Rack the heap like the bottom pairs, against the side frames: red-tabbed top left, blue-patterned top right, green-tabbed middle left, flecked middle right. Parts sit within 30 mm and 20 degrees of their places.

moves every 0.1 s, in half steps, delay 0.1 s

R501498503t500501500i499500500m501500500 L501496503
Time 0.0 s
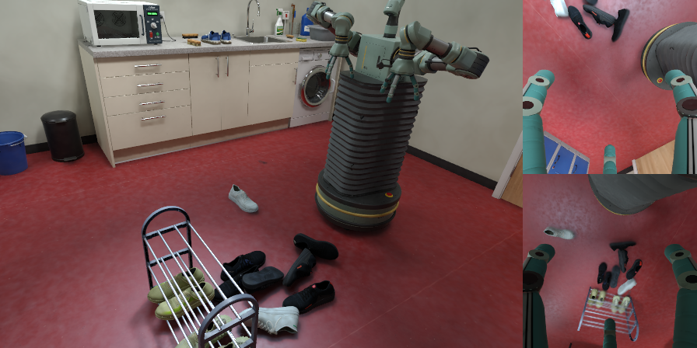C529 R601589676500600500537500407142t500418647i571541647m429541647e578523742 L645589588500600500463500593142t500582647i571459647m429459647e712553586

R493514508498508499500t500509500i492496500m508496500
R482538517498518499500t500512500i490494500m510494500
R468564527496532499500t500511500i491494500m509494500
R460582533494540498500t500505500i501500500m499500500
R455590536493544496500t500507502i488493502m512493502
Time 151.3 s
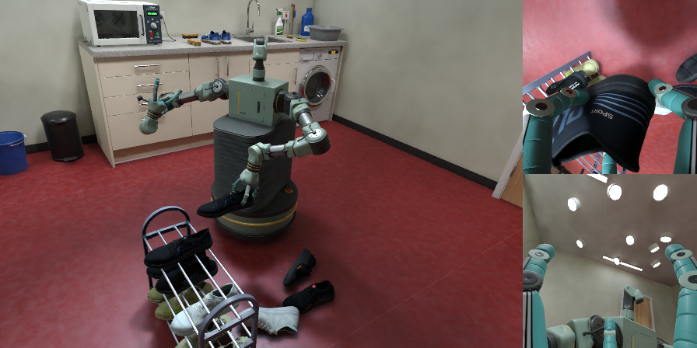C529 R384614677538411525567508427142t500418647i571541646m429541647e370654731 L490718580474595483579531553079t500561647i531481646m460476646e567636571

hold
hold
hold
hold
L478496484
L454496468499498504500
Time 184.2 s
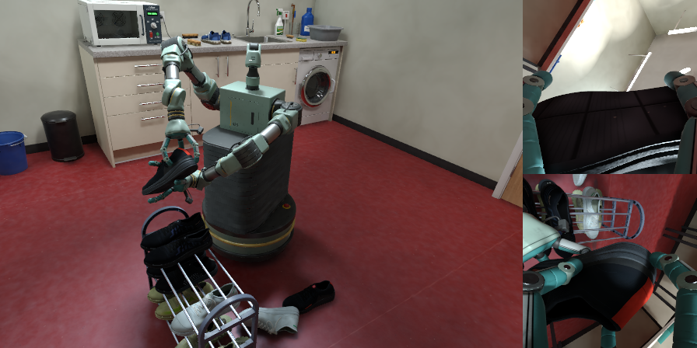C529 R437640515517583446507445417082t500453646i554531648m465517646e416560610 L416659511454459421589475461142t500579645i571458644m434462646e495640539

Rt499522495i451484490m546481475 L503498505t500493502i489508504
L516510528t500493502i491506503m509506502
R497498501500502500500t499522495m547481474 L531524554t500494502i493504502m509506502
R471508499506504502500 L545540580t500495501i493503501m509506502
R438520497511506506500e470532484 L554548585504498499500t500496500i495502500m506504501e544598508
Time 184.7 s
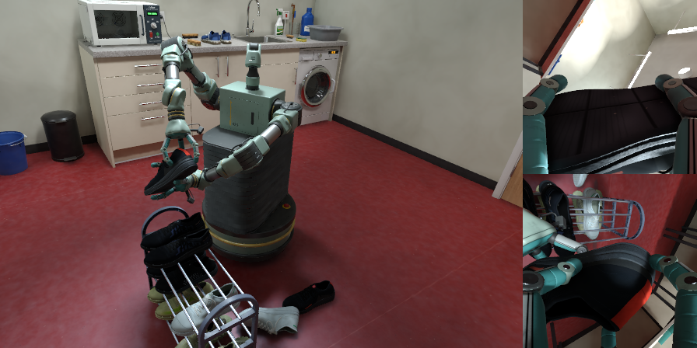C529 R437640515518583447506445417082t500453646i550533648m465517646e416560609 L418661515454459421589475461120t500570649i558467650m443466648e497643539

R405534494516510509500t499523495i456481490m548481473e452546478 L555556571511494497500t500499499i500500499m502503500e549604512
R384542496519512513500t499524495i461479491m547482474e447556476 L555562545523490495500t500502499i504498499m501507500
R383546497521514513500t499524495m548481473e452560472 L542560512532486494500t500508498i511494497m490496498
R382546499522514511500e459564470 L534556486537486491500t500508499i510494498m489494498
R382546499522514511500e464568467 L527554469539486490500i507496498
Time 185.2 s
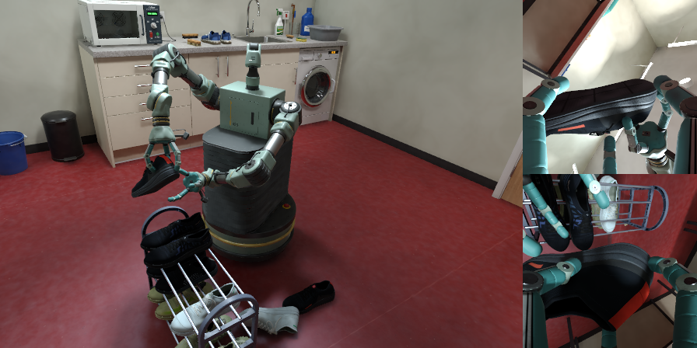C529 R419648514510589456502455411081t500452646i548533648m466518646e408568606 L429674527457470415590477463119t500570648i558467649m443467648e506662541

R384548502523516512500t499524495i460482491e469572465 L527554463541488490500
R386550507525516513500e472576463 L530554461543490491500
R388552514525516513500e476578465 L531552462545492492500
R391554523525516513500t499524495i460483492e477578467 L536552459545494492500
R396558533527518513500t499524495e478582472 L542550455544496493500
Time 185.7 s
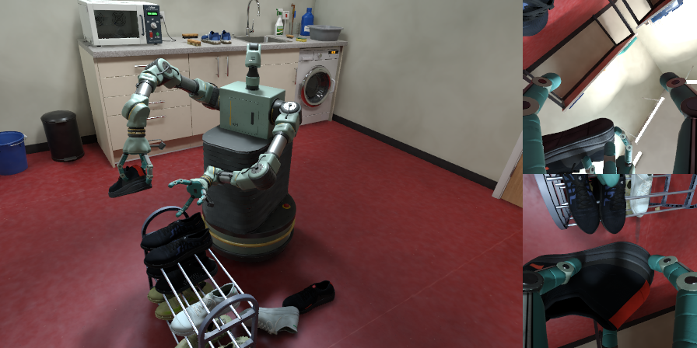C529 R393659515499596471495471404081t500452646i550532648m468519646e400582600 L435687519463501407591481464135t500576647i565463647m435462647e512663539

R402558543527518513500t499524495e473580479 L556546445544500495500
R409560554529518514500t499524495e471582486 L570538435543504497500
R417560567529518514500t499524496i460484493e468572496 L585522427534508499500
R426562577529518514500t499523496m545479474e465566503 L595506422525510502500
R433562588529518514500t499523495e463556511 L601486422510510503500
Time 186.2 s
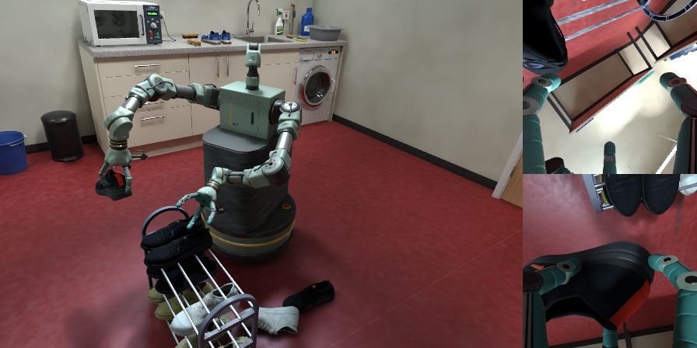C529 R372673525489599492484490402081t500452646i551531648m468519646e393598597 L447698507464530412591490459135t500576647i565463647m435462647e526652530

R438560591529518514500t498523495i460485493m544478474e461556517 L603470424501510503500
R445558591529518514500t498523495e463558517 L604458433491510501500
R448556588527516513500t499523495e465560518 L605448437485508501500
R455550580525514513500t499523495i460486493e471558518 L604442446477508499500
R463542568520512511500t499523495e477552511 L602436451474506496500e618474520
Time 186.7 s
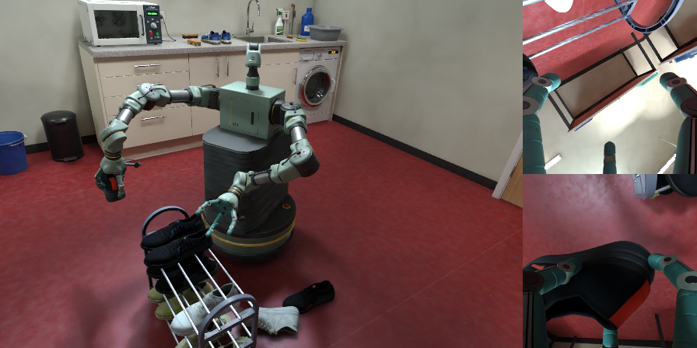C529 R358687544481597514471508405081t500452647i551531648m469519646e384608602 L468692491457530415588492452135t500576647i565463647m435462647e552637526

R477524545515508507500t499523495m543478475e491536503 L598432458473506493500
Rt499523495e499522496 L594432463471504493500e608486529
Rt499523495i460487493m544477474 L583434472473504493500e593490532
Rt499523495 L570444479477502494500
Rt499523495m543477475 L544462487484502497500
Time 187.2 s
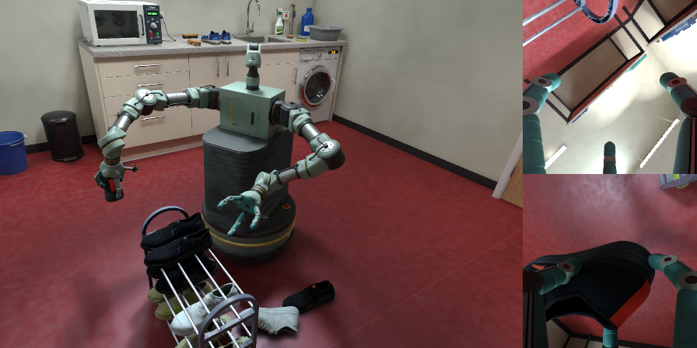C529 R353693553478595524466515407081t500452647i551531648m469519646e380615605 L489678482454515413585479452135t500576647i565463647m435462647e576632531

Rt499523495 L521480494
Rt499523495 L504492499496500499500
Rt499524495 L501496503
Rt499524495
Rt499524495
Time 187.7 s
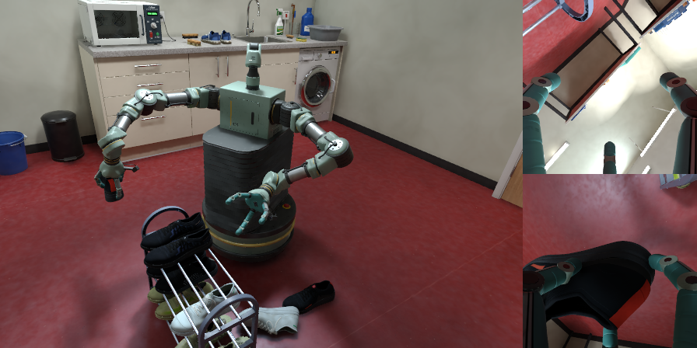C529 R353693553478594524466515407081t500452647i551532648m468519646e380615605 L494674480454510412584474453135t500576647i565463647m435462647e582631534

Rt499524495i461486493
Rt499524495
R499494502t499524495
Rt499524495
Rt499524495
R501494503t499524494
Rt499524495
Rt499524495
Rt499524495m543477476
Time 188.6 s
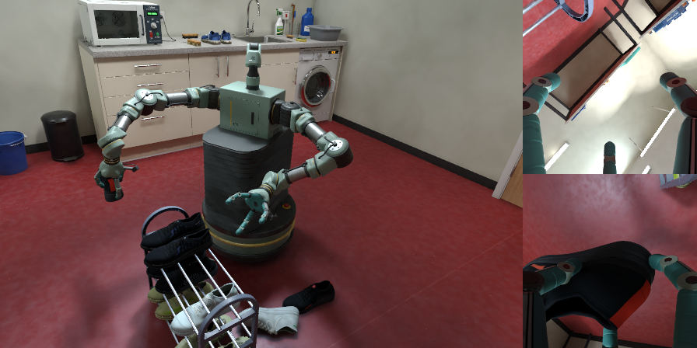C529 R353692552478594524466515407081t500452647i551532648m468519646e380615605 L494674480454510412584474453135t500576647i565463647m435462647e582631534

Rt499524495 B500500502
Rt499524494m543477475 B499499507
Rt499524495 B498497514
Rt499524495 B496495522
Rt499524495 B495493529
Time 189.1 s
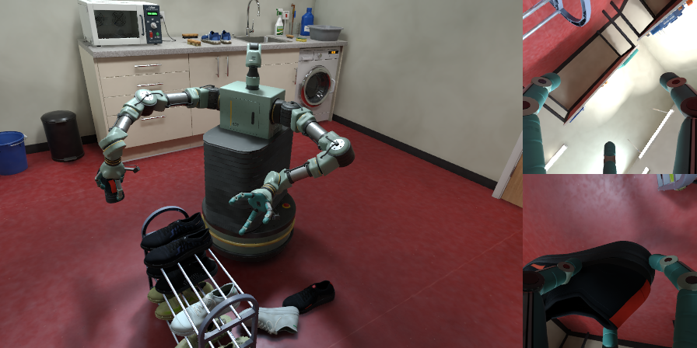C529 R355692549477594523468515406081t500452647i551532648m468519646e381614603 L499674481456510411585474455135t500576647i565463647m435462647e584631536

Rt499524495 B494491536
Rt499524495 B494490543
Rt499524494 B493489551
Rt499524494m543476475 B492488557
Rt499524495i462486494 B491486562
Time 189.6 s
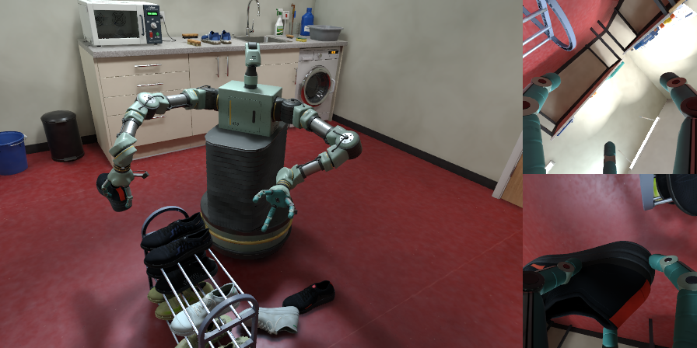C529 R369692534474594519483515403081t500452646i551532648m468519646e385614592 L521674488470510405591474469135t500576647i565463647m435462647e596631553

Rt499524495m542477476 B490485567
Rt499524495 B489483572
Rt499524495 B489482576
Rt499524495m543476475 B489482580
Rt499524495 B488482583
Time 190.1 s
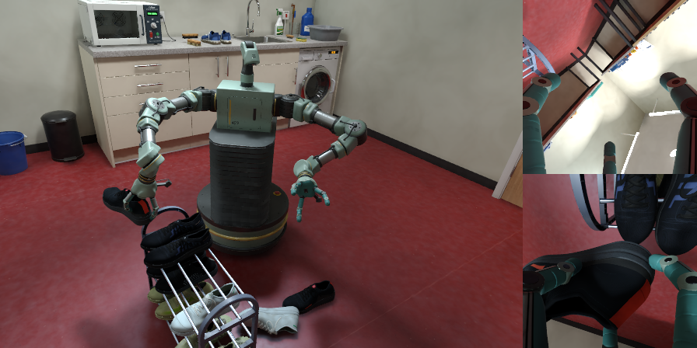C529 R397692513470594512508515401081t500452647i551532648m468519646e398614573 L556674507495510401596474493135t500576647i565463647m435462647e612631588

Rt499524495 B488481585
Rt499524495m542477476 B488480587
Rt499524495 B488480588
Rt499524495m542476476 B487480588
Rt499524494m543476475 B487480587
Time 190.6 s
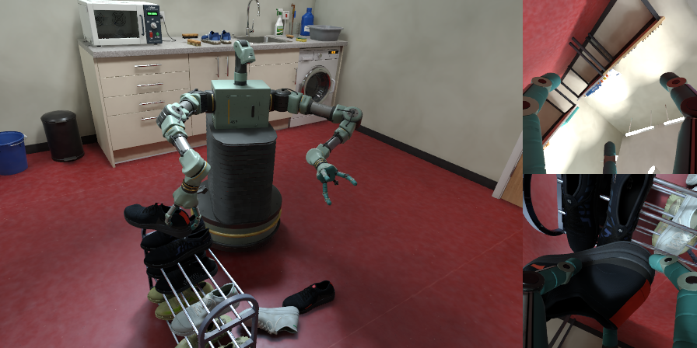C529 R438692498467594502538515409081t500452647i551532648m468519646e420614556 L591674542526510404594474523135t500576647i565463647m435462647e619631636

Rt499525495 B488480586
Rt499525495m542477476 B488481584
Rt499525494 B488481581
Rt499525495m542476476 B489482578
Rt499525495 B490483575
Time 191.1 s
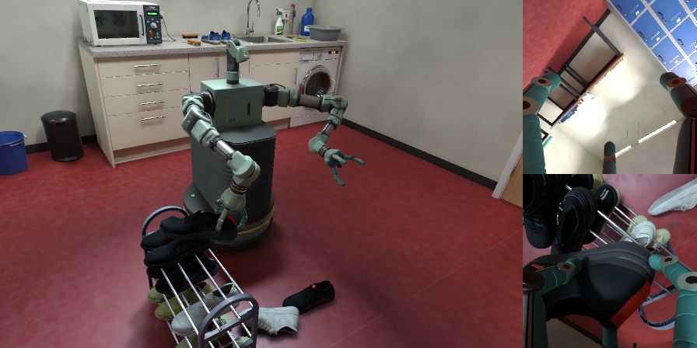C529 R480692496468594492564515425081t500452647i551532648m468519646e446615546 L612674584554510416582474550135t500576647i565463647m435462647e610631682

Rt499525495 B490484571
Rt499525495 B490485565
Rt499525495 B491487560
Rt499525495 B492488554
Rt499525494 B493489548
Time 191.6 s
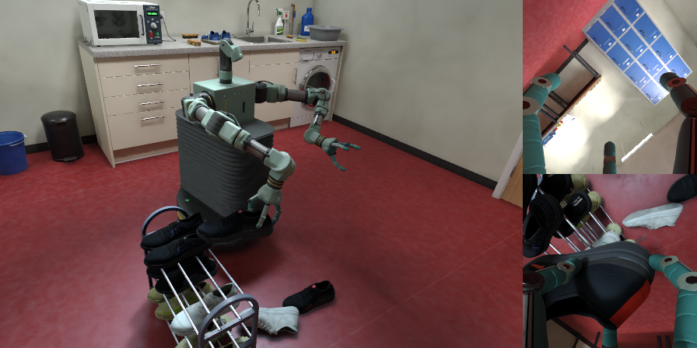C529 R512692504471594485580515442081t500452647i551532648m468519646e468615544 L620674621573510432568474569135t500576647i565463647m435462647e594631717

Rt499525494i463486494 B494491541
Rt499525494 B495493534
Rt499525494 B496494526
Rt499525494 B497495519
Rt499525494 B498497511
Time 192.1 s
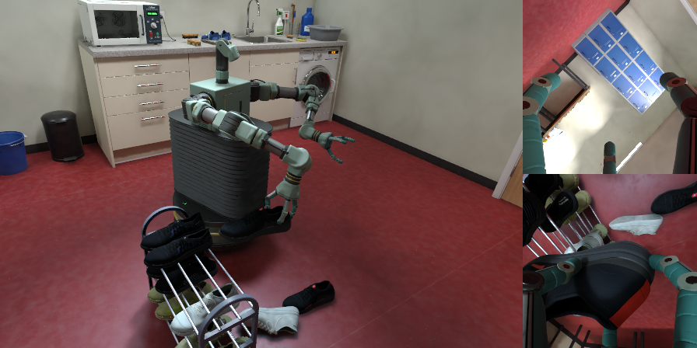C529 R529692511473594481587515453081t500452647i551532648m468519646e481615545 L620674641581510442559474577135t500576647i565463647m435462647e581631734

Rt499525494
Rt499525494
Rt499525494
Rt499525494
Rt499525494
Rt499525494
Rt499525494i463485494
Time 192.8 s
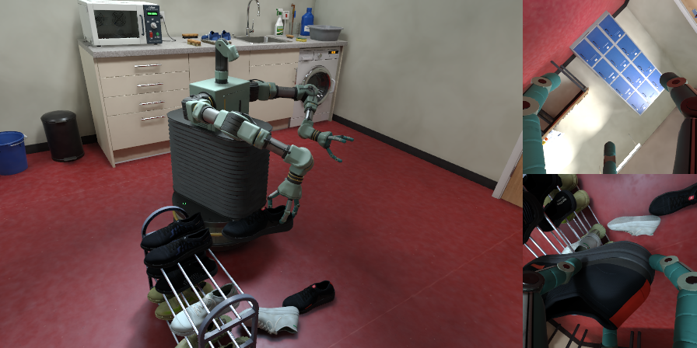C529 R530692512473594481587515454081t500452647i551532648m468519646e482614545 L620674643581510443558474577135t500576647i565463647m435462647e578631737

Rt499525494
Rt499525494
Rt499525494
Rt499525494
Rt499525494
R497498501500500500500t499525494
R489514496500496500500t499525494
R477540488499490502500t499525494e483538486
R464560480496484505500t499525494e475556479
R459572476496482505500t499525494e473562479
R454570472496482505500t499525494
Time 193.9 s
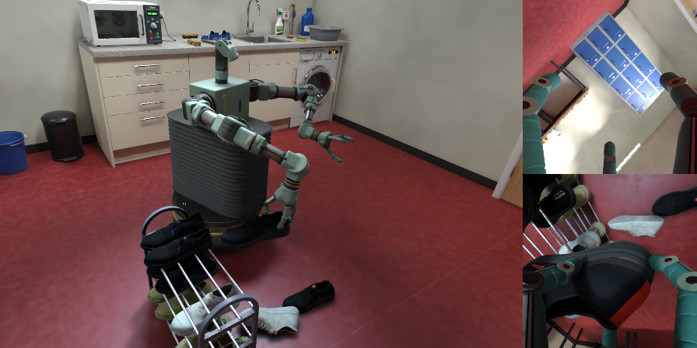C529 R527700509474594479590516459081t500452647i551532648m468519647e479619543 L620674643581510443558474577135t500576647i565463647m435462647e578631737

R451568471496484505500t499525494
R438564463t499525494
R428560455497494503500t499525494
R417552445t499525494
R414542442t499525494
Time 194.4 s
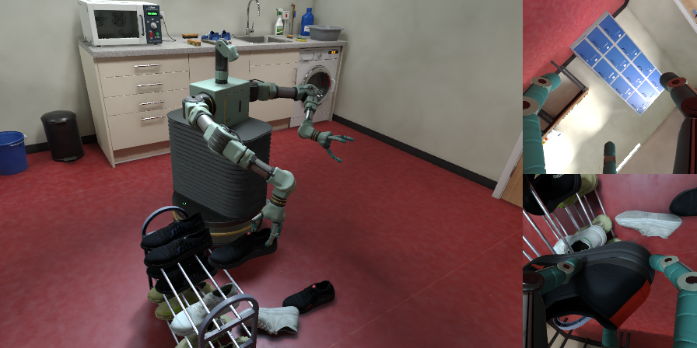C529 R514715501474593475593517467081t500452647i551532648m468519647e471628538 L620674643581510443558474577135t500576647i565463647m435462647e578631737

R412532442t499525494
R411526444t499525494
R411522444t499525494
R413518444t499526494
R421518447500498500500t499526494
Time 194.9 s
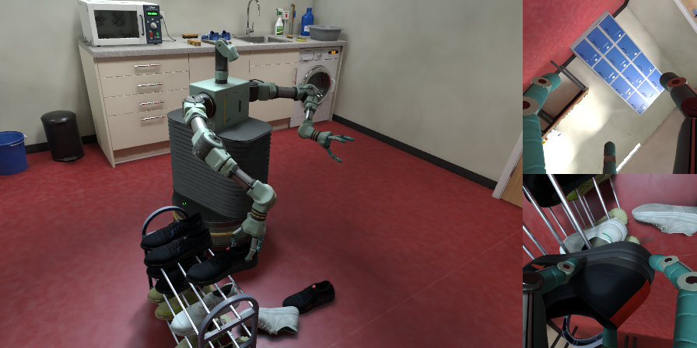C529 R496722489474593475593517467081t500452647i551532648m468519647e457633533 L620674643581510443558474577135t500576647i565463647m435462647e578631737

R431518454t499525494
R446522465501500498500t499525494
R461526477501500496500t499526494
R477520486t499526494
R489508494t499526494i464484494
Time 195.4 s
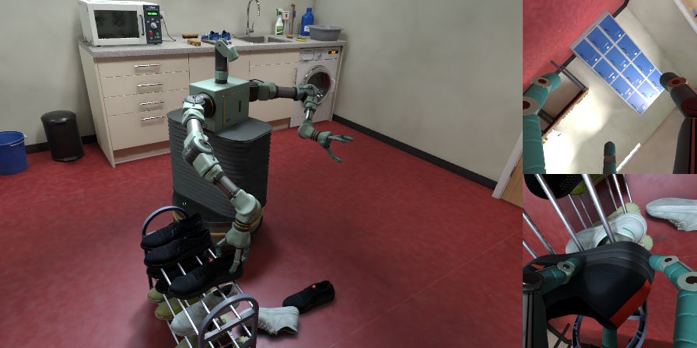C529 R483728480476594476593515468081t500452647i551532648m468519647e448637531 L620674643581510443558474577135t500576647i565463647m435462647e578631737

Rt499526494
Rt499526494
Rt499526494
Rt499526494
Rt499526494
Rt499526494
R501496503t499526494
Rt499526494
Rt499526494
R502496501t499526494
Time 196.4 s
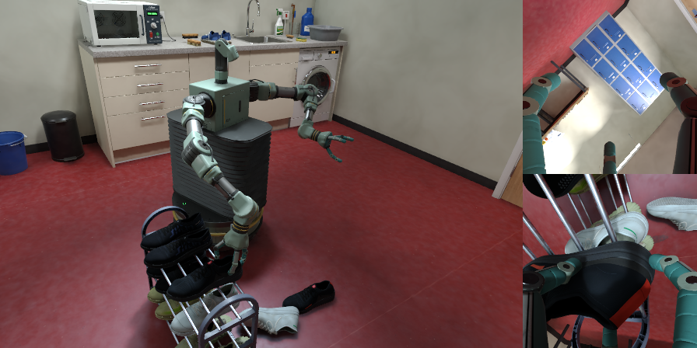C529 R483729480477594476594515468081t500452647i551532648m468518647e447638531 L620674643581510443558474577135t500576647i565463647m435462647e578631736

Rt499526494
Rt499526494
R499496502t499526494
Rt499517497i476490498m530483488
Rt500504500i494498501m508496499
Rt500499500i501500500m499500500
Rt500498500i502501500m499501500
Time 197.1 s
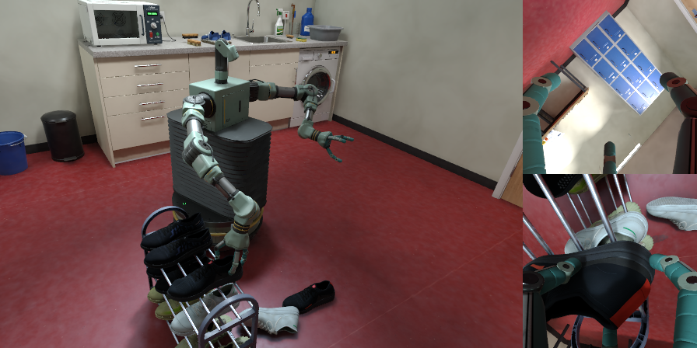C529 R483729480477594476594515468083t500451647i552533647m467519647e448638531 L620674643581510443558474577135t500576647i565463647m435462647e578631736

Rt500497499i502501500m498502499
Rt500496500i503502501m496503500
Rt500497500i505501500m488507499
Rt500497500m487507499
R506492506i500498499m491505500
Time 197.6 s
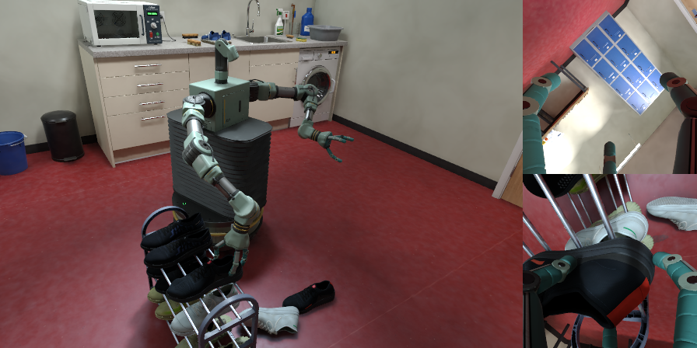C529 R483729480476594476594515468095t500445647i557535648m461522647e448638531 L620674643581510443558474577135t500576647i565463647m435462647e578631736

R527478521i498498499
R553462538t500501500i496497499
R572450551i495497499
R579450555t500502500i495497500
R582454558i495497500
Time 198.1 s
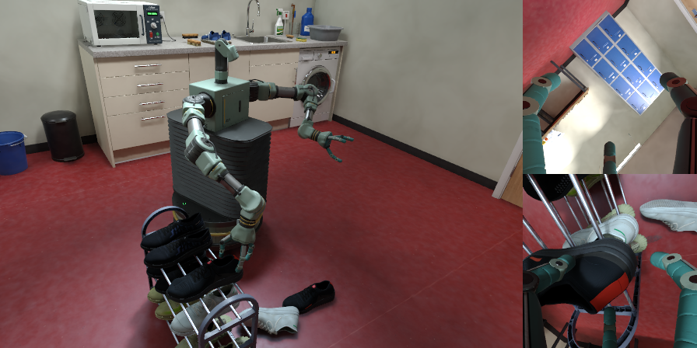C529 R490724484477594476594515468100t500444646i554532647m452528647e451635531 L620674643581510443558474577135t500576647i565463647m435462647e578631736

R582462558502496501500i495497500
R579478553504488499500
R569498541506476500500t500492500i505503500m493504500
R542528518510466501500t500483500i514508500m486508500
R516550501510458501500t500482501i517510500m482510500
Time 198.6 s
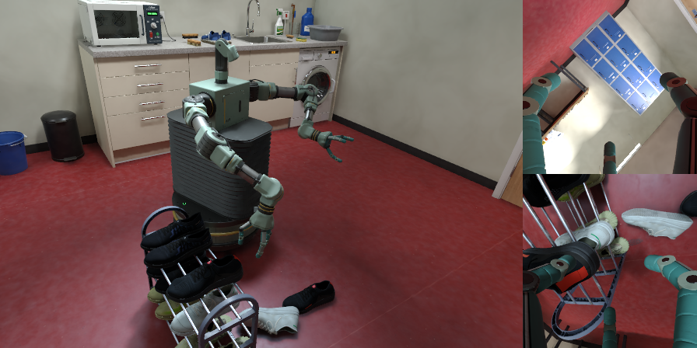C529 R509719496478595476596516477103t500441647i551530647m449529647e463632535 L620674643581510443558474577135t500576647i565463647m435462647e578631736

R495566496512456502500t500489500
R482570509513454500500t500493500
R473570531513454500500i502501500
R464568558511454499500e458522488
R456566582510454501500e454514487
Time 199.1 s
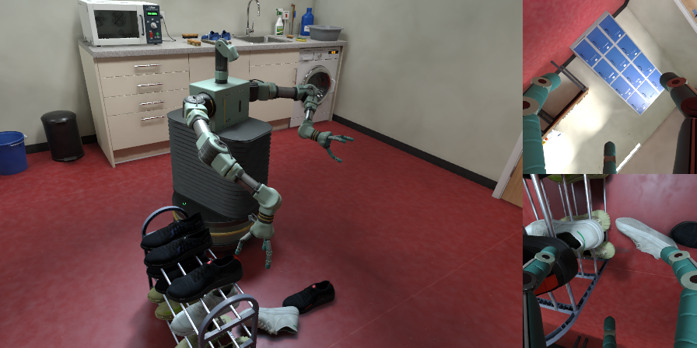C529 R507733499485596479598518510138t500423647i566539647m433538647e459640534 L620674643581510443558474577135t500576647i565463647m435462647e578631737

R450564601510458501500
R449558612510462501500
R449554618510464501500e454526493
R449550616510466501500e459532497
R453546611508470501500
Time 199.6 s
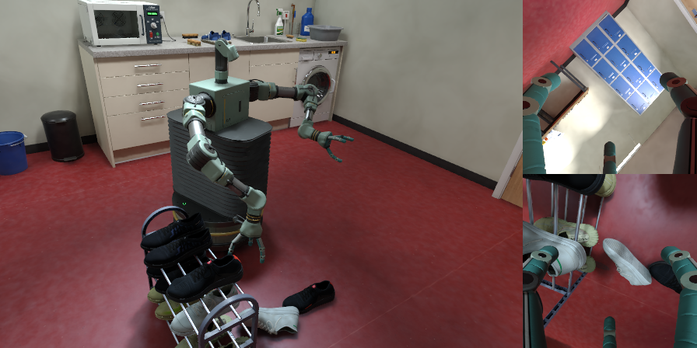C529 R499745518490598481591517538138t500423647i567539647m433538647e451642532 L620674643581510443558474577135t500576647i565463647m435462647e578631736

R459538598508474501500
R466530577506478500500
R478518548e486524504
Re491518503
hold
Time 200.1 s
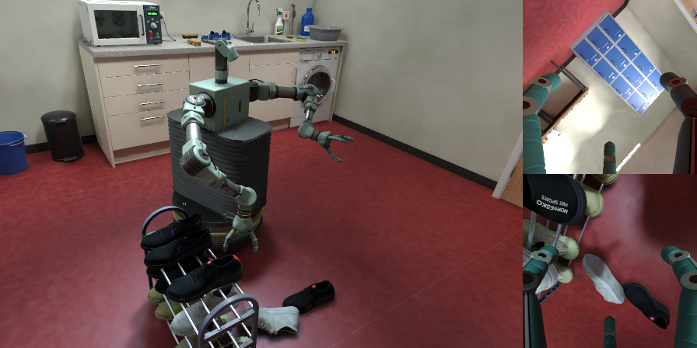C529 R490754537492598484582515555138t500423647i567539647m433538647e445648532 L620674643581510443558474577135t500576647i565463647m435462647e578631736

hold
hold
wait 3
R499498497
hold
hold
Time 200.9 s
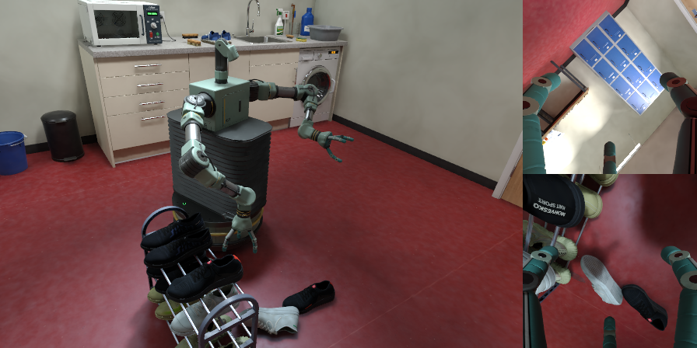C529 R490754538493599485582515555138t500423647i567539647m433538647e444649533 L620674643581510443558474577135t500576647i565463647m435462647e578631736

hold
R499498502 B501500500
B506499502
B515497505
B525495509
B534493513
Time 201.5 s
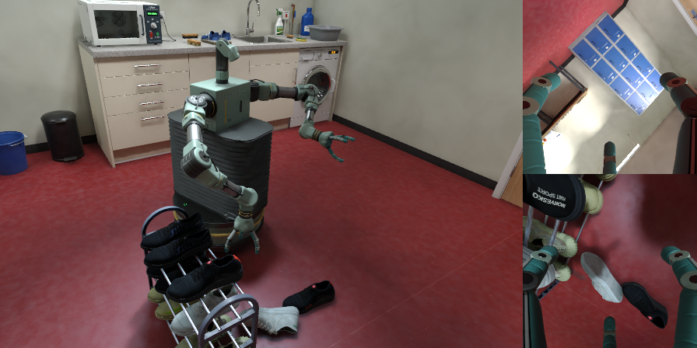C529 R494754535493598484581515556138t500423647i567539647m433538647e447649531 L623673642582510444557474578135t500576647i565463647m435462647e580631735

B542491516
B549490518
B554490520
B559489522
B563488523
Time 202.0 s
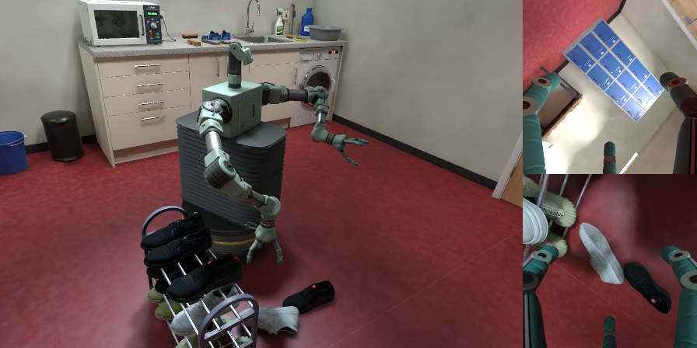C529 R520754521494599484578515561138t500423647i567539647m433538647e471649514 L642674635585510449552474581135t500576647i565463647m435462647e592631726

B565487523
B564488523
B563488523
B561489523
B557489521
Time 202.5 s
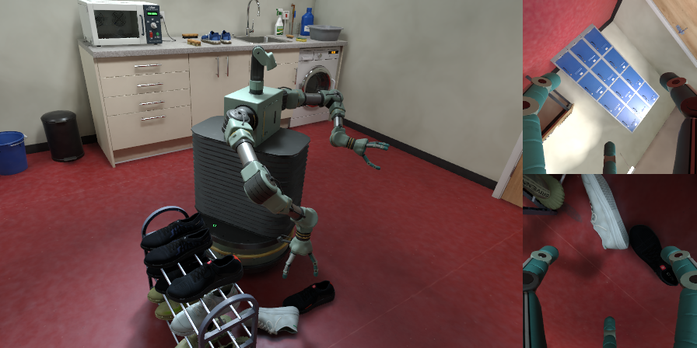C529 R556754503495599484572515567138t500423647i567539647m433538647e508649493 L668674627589510456545474585135t500576647i565463647m435462647e611631714

B551490519
B544491516
B537493514
B528494510
B519496507
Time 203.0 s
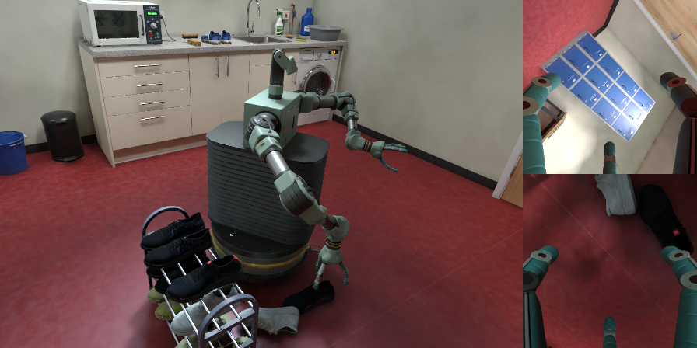C529 R583754492496599483568515572138t500423647i567539647m433538647e537649478 L687674623592510462539474588135t500576647i565463647m435462647e626631706

B509498503
hold
hold
R477514482502490501500
R456532460506480502500
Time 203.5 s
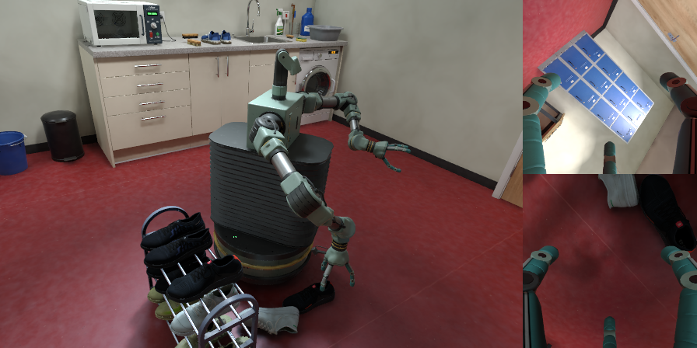C529 R587754491496599483567515572138t500423647i567539647m433538647e543649475 L690673623592510463539474588135t500576647i565463647m435462647e629631705

R431548440508470502500
R419554431510464503500
R411558431510460503500
R407560436510460503500e446514491
R402560453510460503500e451516495
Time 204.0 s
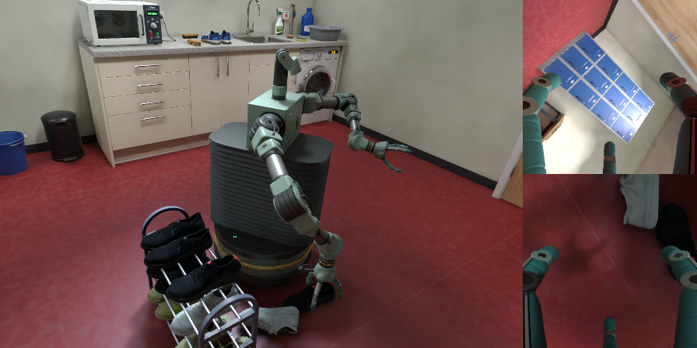C529 R572765479497599489548511587138t500423647i567539647m433538647e532652473 L690674622592510463539474588135t500576647i565463647m435462647e629631704

R396560472510460501500e453522497
R392560496510460501500e454524500
R389558516508462502500e449530502
R394554535508464502500e448534506
R394550547508466502500
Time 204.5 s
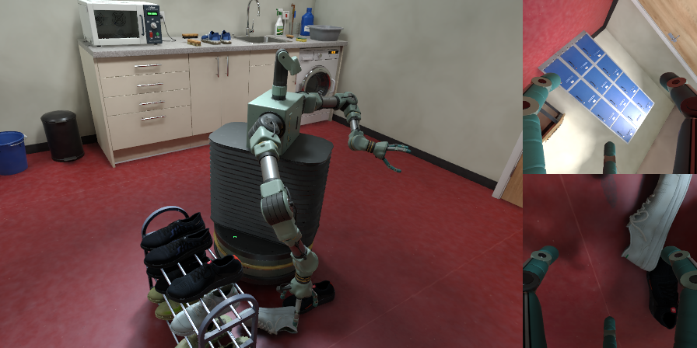C529 R550778476498600495520506598138t500423647i567539647m433538647e521656472 L690674622592510463539474588135t500576647i565463647m435462647e629631704

R397548557508468502500
R399546564508468502500
R403544565508470502500
R408540562506472502500
R419536555506476502500
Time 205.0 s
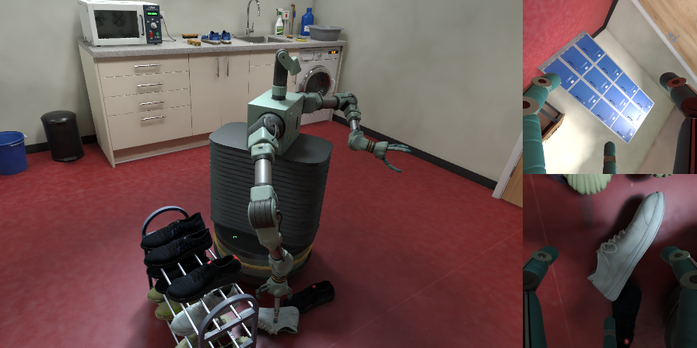C529 R528789488496600500496500600138t500423647i567539647m433538647e511664474 L690674622592510463539474588135t500576647i565463647m435462647e629631704

R432530547504480501500
R457518530504488501500
R478508516
hold
hold
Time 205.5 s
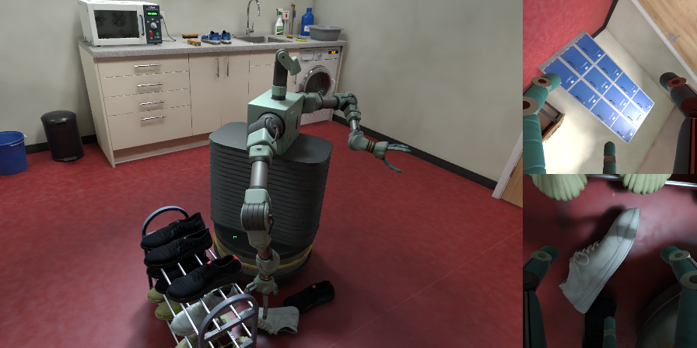C529 R517794496495600502485497599138t500423647i567539647m433538647e505669477 L690674622592510463539474588135t500576647i565463647m435462647e629631704

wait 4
R502498501
hold
hold
hold
R502528507496498499500
R504560514490498499500
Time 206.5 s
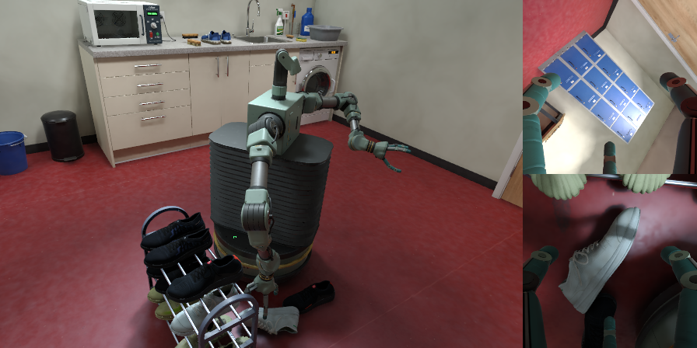C529 R518795496495600502485498599138t500423647i567539647m433538647e505670478 L690674622592510463539474588135t500576647i565463647m435462647e629631704

R504588520487498500500
R503594518489500501500
R501588511492500499500e528578564
R498578506e529568560
R497572501e529562560
